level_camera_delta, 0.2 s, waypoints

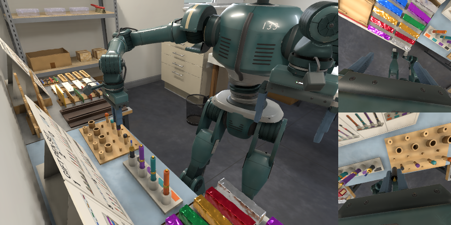R -178 423 661, 0 100 0, -60 0 80, 15. L 260 254 387, 0 100 0, -80 0 60, 110. Base. Camera 1355, 1 51 86, 100 -2 0

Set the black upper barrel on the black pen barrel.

R545480435500503500485 L500500500 B500500500
